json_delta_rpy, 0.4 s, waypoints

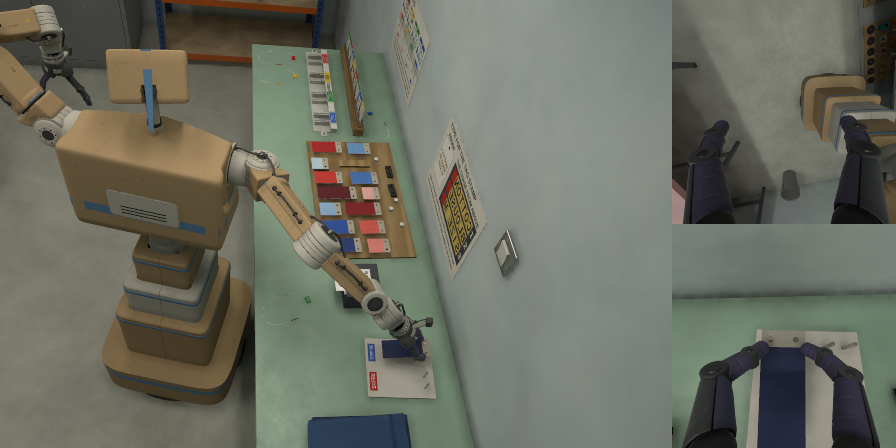R -222 -833 70, 11 -61 -79, -98 -18 0, 37, tips 0 -26 146, 0 27 147. L 288 413 235, 0 0 -100, 0 -100 0, 126, tips 0 75 146, 0 -74 147. Base. Camera -990 -480 1528, 62 -2 -79, 16 -98 15

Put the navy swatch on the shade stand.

{"right": {"position": {"x": 1.8, "y": -0.9, "z": -3.5}, "rotation": {"roll": 5.7, "pitch": 1.6, "yaw": -0.5}, "grip": 0.18, "thumb": {"thumb_x": 0.0, "thumb_y": 27.5, "thumb_z": -11.5}, "index": {"index_x": 0.0, "index_y": -41.1, "index_z": -20.1}}, "left": {"position": {"x": -0.1, "y": -0.2, "z": 0.1}}}
